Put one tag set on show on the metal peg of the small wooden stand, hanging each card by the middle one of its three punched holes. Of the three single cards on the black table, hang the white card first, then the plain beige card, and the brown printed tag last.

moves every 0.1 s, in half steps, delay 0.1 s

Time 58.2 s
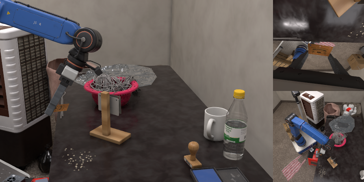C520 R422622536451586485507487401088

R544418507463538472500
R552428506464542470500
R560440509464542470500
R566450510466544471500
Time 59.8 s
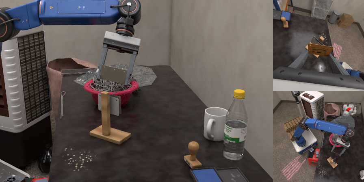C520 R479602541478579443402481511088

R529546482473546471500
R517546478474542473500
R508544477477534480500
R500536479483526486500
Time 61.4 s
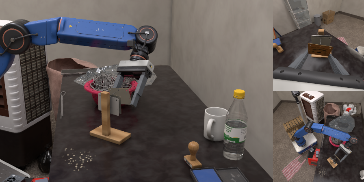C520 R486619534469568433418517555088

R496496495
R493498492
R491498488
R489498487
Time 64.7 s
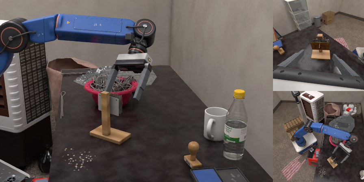C520 R485612535469568433418517555128

R503444539
R500456528
R499470518
R498484508
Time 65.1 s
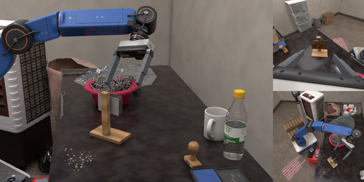C520 R486602543469568433418517555128

hold
hold
hold
hold
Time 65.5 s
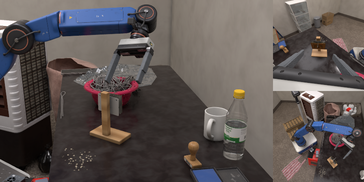C520 R486601544469568433418517555128

hold
hold
R498496499
hold
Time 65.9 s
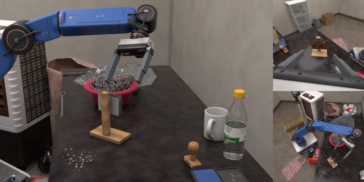C520 R486601544469568433418517555128

hold
hold
hold
hold
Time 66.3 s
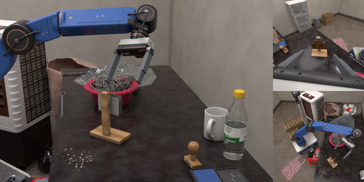C520 R486601543469568433418517555128

done
